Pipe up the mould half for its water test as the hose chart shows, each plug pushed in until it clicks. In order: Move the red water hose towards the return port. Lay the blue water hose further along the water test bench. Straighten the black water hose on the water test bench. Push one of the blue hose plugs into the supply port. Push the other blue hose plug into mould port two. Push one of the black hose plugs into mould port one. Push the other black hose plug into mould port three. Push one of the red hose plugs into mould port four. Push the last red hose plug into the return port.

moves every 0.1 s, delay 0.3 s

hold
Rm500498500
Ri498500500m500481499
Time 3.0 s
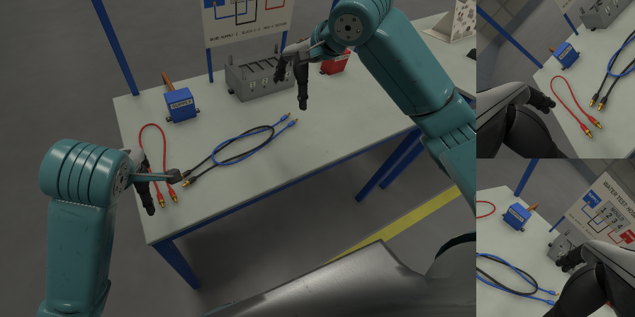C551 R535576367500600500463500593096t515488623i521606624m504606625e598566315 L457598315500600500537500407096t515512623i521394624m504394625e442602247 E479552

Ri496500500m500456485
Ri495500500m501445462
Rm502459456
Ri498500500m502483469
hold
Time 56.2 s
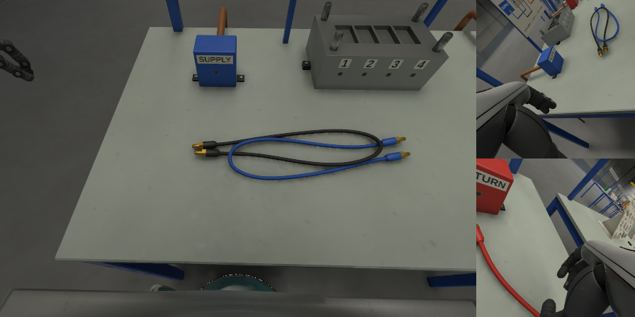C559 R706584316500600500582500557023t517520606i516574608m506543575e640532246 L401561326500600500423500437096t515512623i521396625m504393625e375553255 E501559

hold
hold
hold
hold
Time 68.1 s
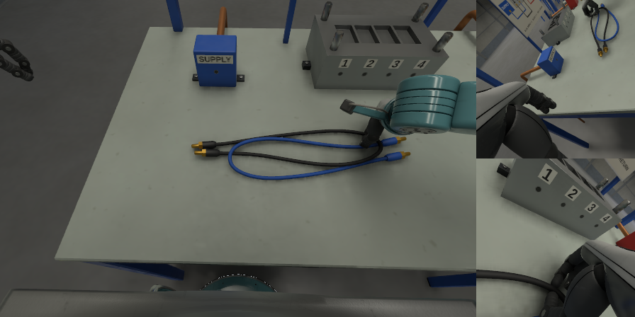C559 R580603332499600499558501582003t517530607i519551608m506544574e627534277 L401561325500600500423500437096t515512623i521396625m504393625e375553255 E501559

Rt501507497i501494496
Rt501506497m500500497
R502503501t501506497m500500497
Rm500500497
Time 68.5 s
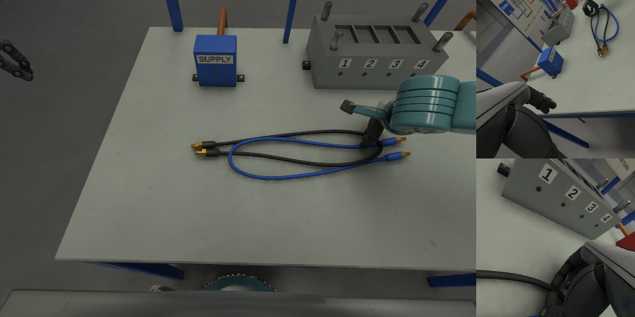C559 R580603332499600499558501582001t517532606i519551608m506544572e627534277 L401561325500600500423500437096t515512623i521396625m504393625e375553255 E501559

Ri502492496m500500497
Rm500500497
R501500500m500500497
R500491500500499500500m500500497
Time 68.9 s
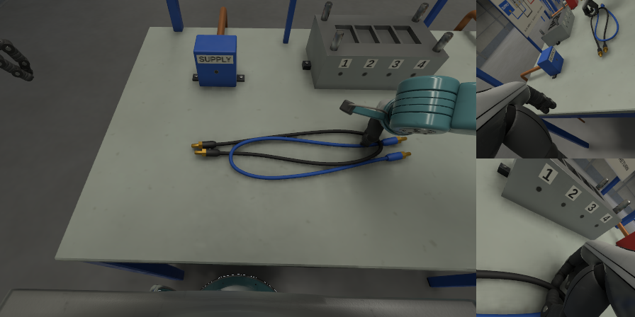C559 R580603332499600500558501582000t517533607i519552608m506544569e627534277 L401561325500600500423500437096t515512623i521396625m504393625e375553255 E501559

R499479500500496500500m500500497
R497466499501493499500
R495458498501490499500m500501498e507481489
R493456497500488500500e505480489
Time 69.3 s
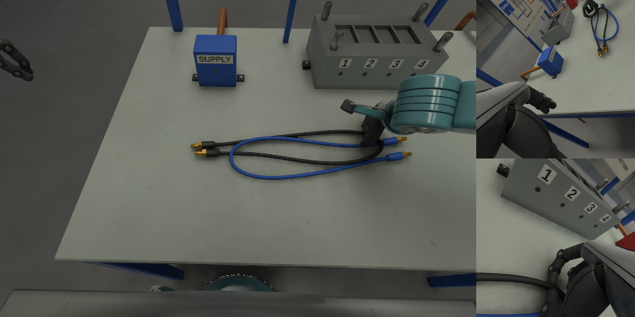C559 R580601332499600499557501582000t518534607i525551609m506544565e628532275 L401561325500600500423500437096t515512623i521396625m504393625e375553254 E501559

R492456497500487500500t500506496
R491457497500487500500
R490458496501488499500
R488458495502488499500
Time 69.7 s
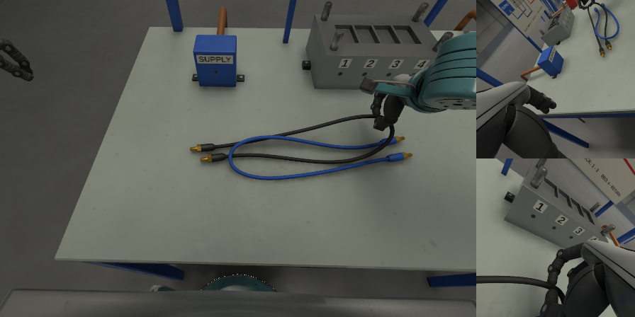C559 R577583331500600500543500590000t518534607i525551609m506545563e630525271 L401561326500600500423500437096t515512623i521396625m504393625e375553255 E501559

R486458495503488499500
R485459495504489499500e498483497
R485460495504489499500e497481497
R484459494504489500500
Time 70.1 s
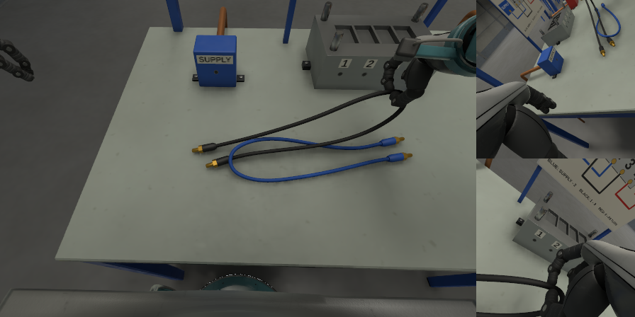C559 R573565329501600503526497597000t518534607i525551609m506545563e631520268 L401561326500600500423500437096t515512623i521396625m504393625e375553255 E501559

R485459494504490500500
R485459495504490500500
R486459495504490500500
R488458495504491500500
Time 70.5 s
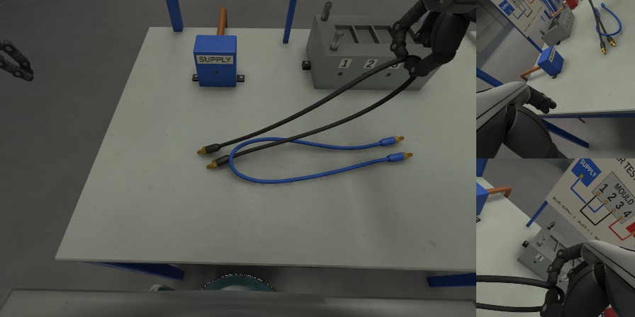C559 R566547327501600510509490599000t518534607i525551609m506545563e629512268 L401561326500600500423500437096t515512623i521396625m504393625e375553255 E501559

R490458496504492500500
R492457497503492500500e495483497
R494457497503493500500
R497456497503495501500
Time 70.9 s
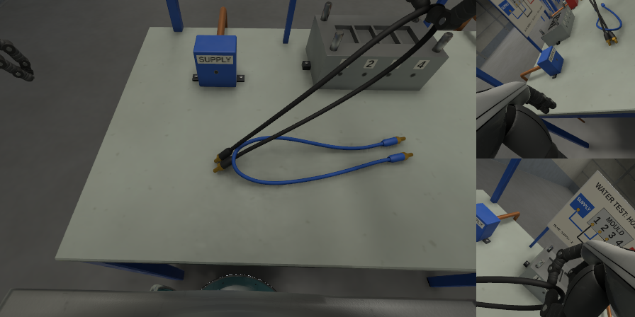C559 R560529325499599516495484599000t518534607i525551609m506545563e627506268 L401561326500600500423500437096t515512623i521396625m504393625e375553255 E501559

R498457498503496501500
R498456499502496501500
R499456498502496500500
R499456498503496500500e489482498
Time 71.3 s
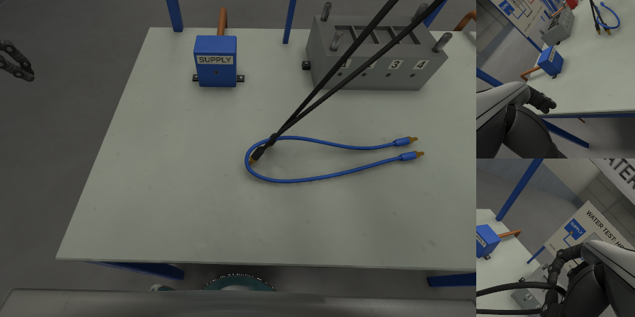C559 R558510324497598520486480597000t518534607i525551609m506545563e624500267 L401562326500600500423500437096t515512623i521396625m504393625e375553255 E501559

R499458499503496501500
R499466499502497501500
R499476499501498500500
R500488499
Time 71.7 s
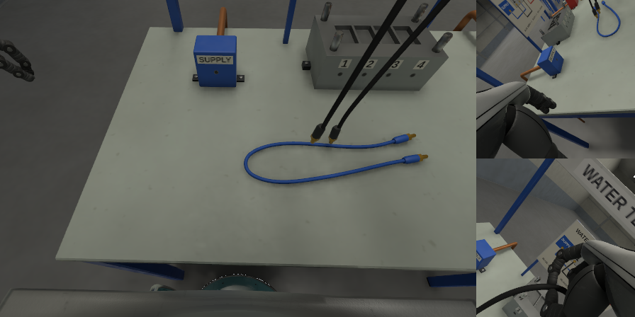C559 R557491323495597524480476595000t518534607i525551609m506545563e619492267 L401562326500600500423500437096t515512623i521396625m504393625e375553255 E501559

hold
hold
hold
hold
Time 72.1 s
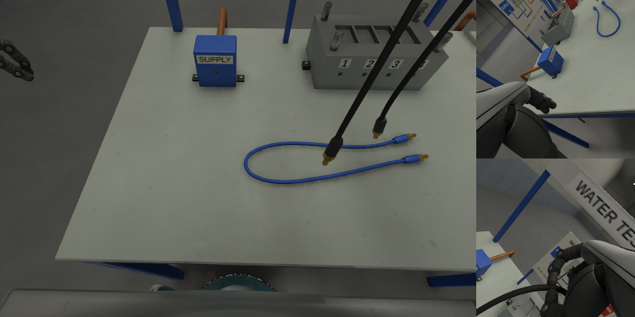C559 R557482323494597525478475594000t518534607i525551609m506545563e617489268 L401561326500600500423500437096t515512623i521396625m504393625e375553255 E501559

hold
hold
hold
hold
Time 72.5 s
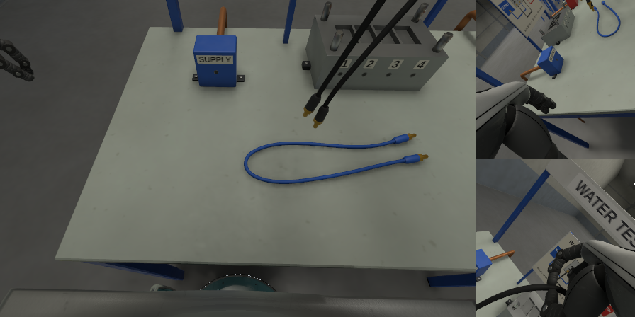C559 R557482323494597525478475594000t518534607i525551609m506545563e617489268 L401561326500600500423500437096t515512623i521396625m504393625e375553255 E501559

hold
hold
hold
hold
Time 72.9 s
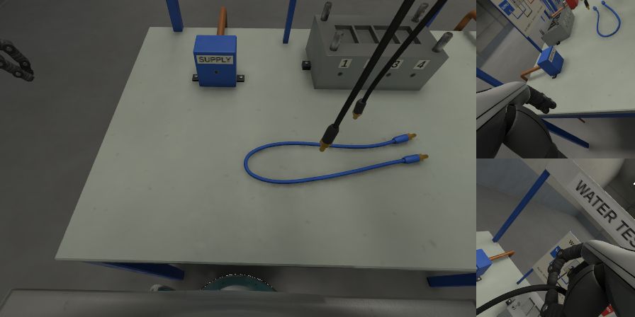C559 R557482323495597525478475594000t518534607i525551609m506545563e617489268 L401561326500600500423500437096t515512623i521396625m504393625e375553255 E501559

hold
hold
hold
hold
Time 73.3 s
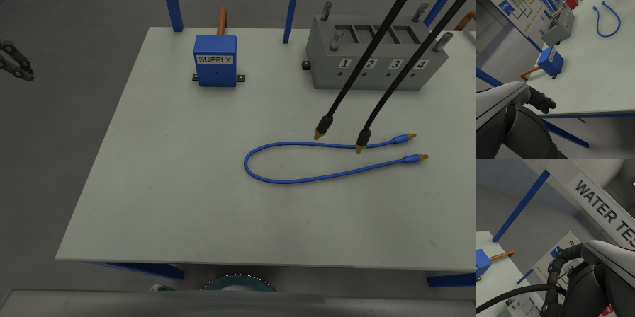C559 R557482323494597525478475594000t518534607i525551609m506545563e617489268 L401561326500600500423500437096t515512623i521396625m504393625e375553255 E501559

hold
hold
hold
hold
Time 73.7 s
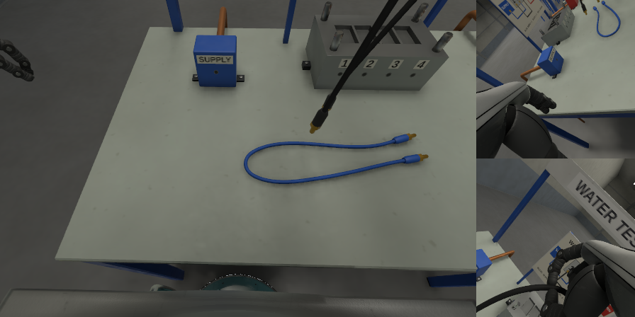C559 R557482323494597525478475594000t518534607i525551609m506545563e617489268 L401561326500600500423500437096t515512623i521396625m504393625e375553255 E501559

hold
hold
hold
hold
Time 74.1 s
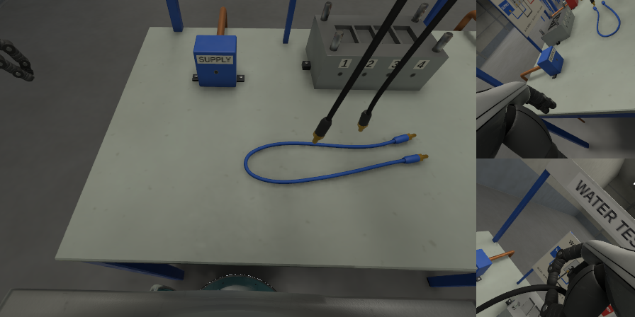C559 R557482323494597525478475594000t518534607i525551609m506545563e617489268 L401561326500600500423500437096t515512623i521396625m504393625e375553255 E501559

hold
hold
hold
hold
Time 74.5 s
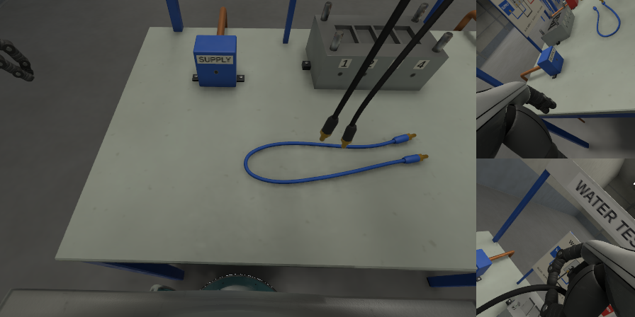C559 R557482323494597525478475594000t518534607i525551609m506545563e617489268 L401561326500600500423500437096t515512623i521396625m504393625e375553255 E501559

hold
hold
hold
hold
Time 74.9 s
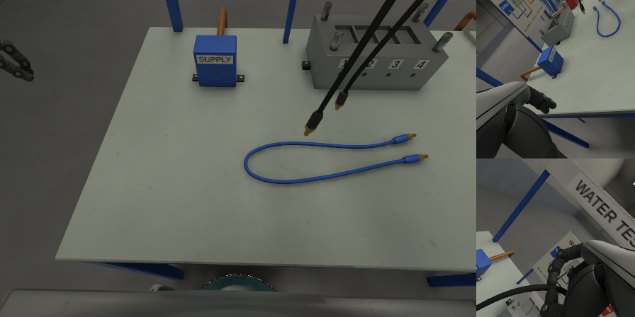C559 R557482323494597525478475594000t518534607i525551609m506545563e617489268 L401561326500600500423500437096t515512623i521396625m504393625e375553255 E501559

hold
hold
hold
hold
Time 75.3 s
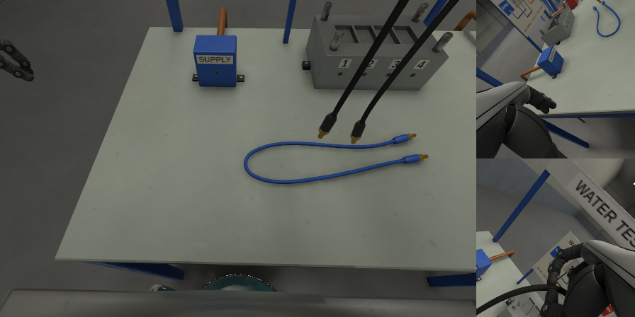C559 R557482323494597525478475594000t518534607i525551609m506545563e617489268 L401561326500600500423500437096t515512623i521396625m504393625e375553255 E501559

hold
hold
hold
hold
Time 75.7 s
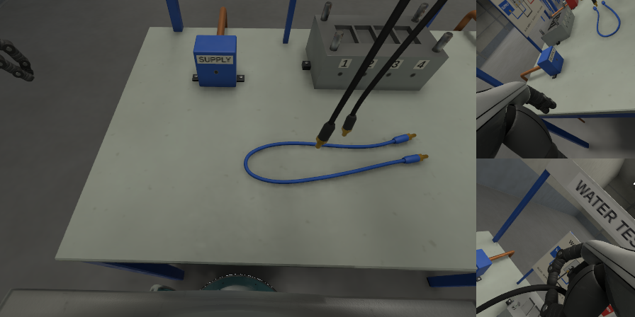C559 R557482323494597525478475594000t518534607i525551609m506545563e617489268 L401561326500600500423500437096t515512623i521396625m504393625e375553255 E501559

hold
hold
hold
hold
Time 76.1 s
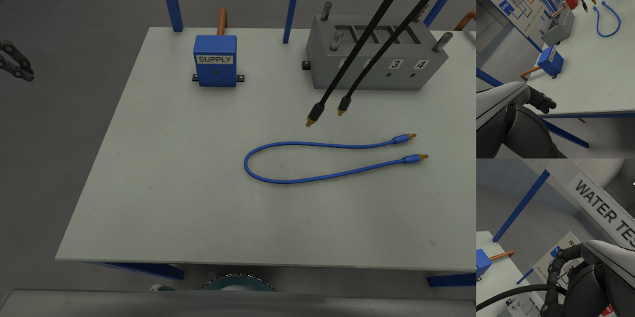C559 R557482323494597525478475594000t518534607i525551609m506545563e617489268 L401561326500600500423500437096t515512623i521396625m504393625e375553255 E501559

hold
hold
hold
hold
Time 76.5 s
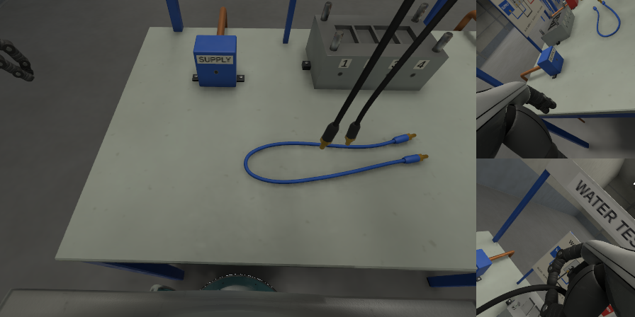C559 R557482323494597525478475594000t518534607i525551609m506545563e617489268 L401561326500600500423500437096t515512623i521396625m504393625e375553255 E501559

hold
hold
hold
hold
